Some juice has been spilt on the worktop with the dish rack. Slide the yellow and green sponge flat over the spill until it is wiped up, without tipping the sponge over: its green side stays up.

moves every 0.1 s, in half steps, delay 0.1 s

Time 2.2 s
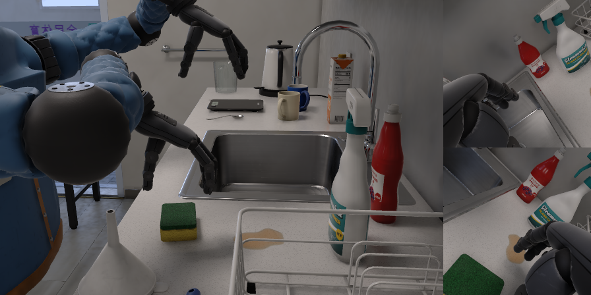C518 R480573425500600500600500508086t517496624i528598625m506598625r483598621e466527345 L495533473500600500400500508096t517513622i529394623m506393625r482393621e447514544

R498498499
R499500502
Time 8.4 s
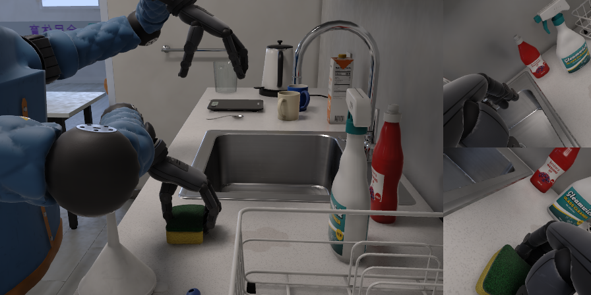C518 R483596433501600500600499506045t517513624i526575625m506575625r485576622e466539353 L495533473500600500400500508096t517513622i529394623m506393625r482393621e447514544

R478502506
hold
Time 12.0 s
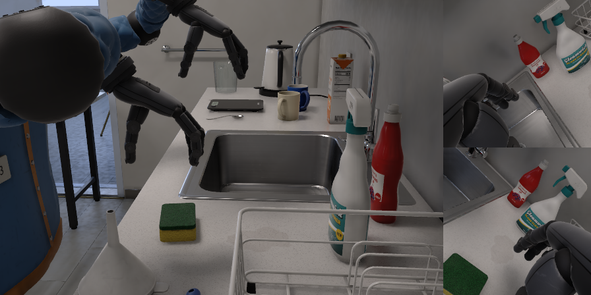C518 R475559419500600500600500509086t516495623i528598625m506598624r483598621e463511339 L495533473500600500400500508096t517513622i529394623m506393625r482393621e447514544

hold
hold
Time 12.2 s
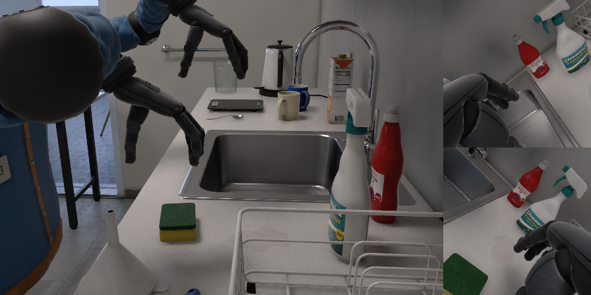C518 R475559419500600500600500509086t516495623i528598625m506598624r483598621e463511339 L495533473500600500400500508096t517513622i529394623m506393625r482393621e447514544

hold
hold
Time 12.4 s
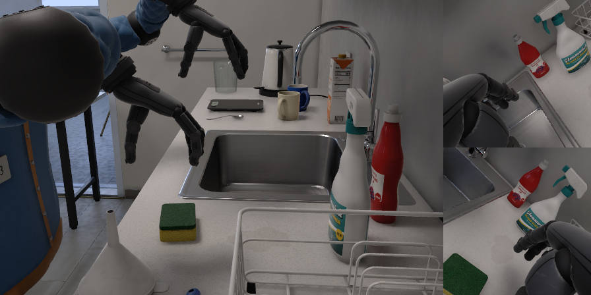C518 R475559419500600500600500509086t516495623i528598625m506598624r483598621e463511339 L495533473500600500400500508096t517513622i529394623m506393625r482393621e447514544

done
